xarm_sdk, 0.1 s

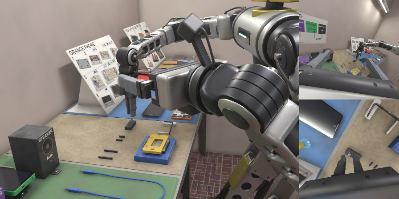R 448 -209 51, 0 0 -100, -52 85 0, 21. L 334 289 332, 55 -83 -7, -83 -56 5, 110. Base. Camera 316 776 466, 6 -94 -35, -100 -4 -5
right.set_servo_cartesian([447.6, -208.6, 51.0, -180.0, 0.2, -148.4])
right.set_gripper_position(161)
left.set_servo_cartesian([333.9, 289.1, 332.5, 144.5, -85.1, -20.8])
left.set_gripper_position(850)
base.move(0.0, 0.0, 0.0)

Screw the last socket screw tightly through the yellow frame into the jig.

right.set_servo_cartesian([447.4, -207.9, 39.6, -180.0, 0.1, -148.4])
base.move(-0.1, 0.0, 0.0)
